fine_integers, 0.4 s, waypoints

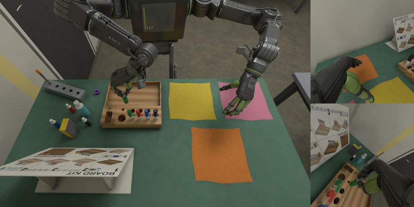R 473 -170 217, -1 -5 -100, 1 -100 5, 6, tips 15 35 124, 24 55 125, 6 57 125, -10 43 56, -22 42 51. L 522 259 203, -5 -46 -89, -99 11 0, 96, tips 15 12 123, 21 -106 124, 4 -106 125, -13 -107 122, -28 -104 102. Base. Camera 858 -33 760, -51 0 -86, 4 100 -2
47287,-17005,21749,30920,83,-146,556,1542,3522,12396,2380,5451,12542,571,5706,12485,-1011,4268,5605,-2183,4192,5084,52202,25874,20283,18290,-20531,4510,9600,1507,1197,12309,2110,-10564,12424,398,-10618,12530,-1255,-10691,12154,-2815,-10436,10223,0,0,0

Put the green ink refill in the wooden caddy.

47474,-15300,15923,30960,61,-143,0,1560,4372,12154,2281,5135,12392,626,5221,12302,-1023,4291,5586,-2144,4192,5075,52234,25780,20295,18294,-20544,4496,9600,1504,1196,12310,2112,-10563,12425,398,-10617,12531,-1257,-10692,12153,-2816,-10435,10223,2,20,3
